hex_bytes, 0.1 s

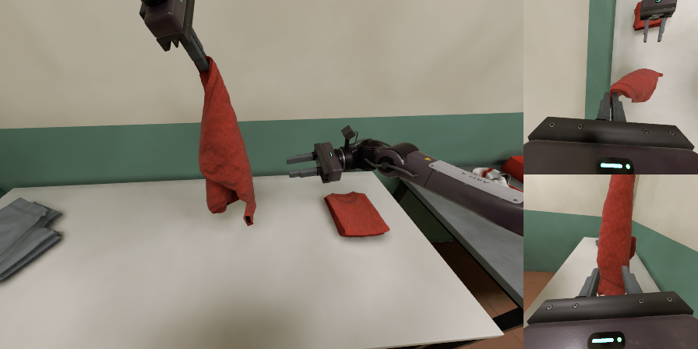R 85 337 444, -98 17 -2, -5 -17 98, 40. L -121 78 459, 23 84 50, 5 50 -86, 3. Base. Head 3 39. Camera 659, 0 63 77, 100 0 0

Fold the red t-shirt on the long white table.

7FC7F47FF7E57FC807A1E8097F68067FF7FA7BDFFB800800800800800
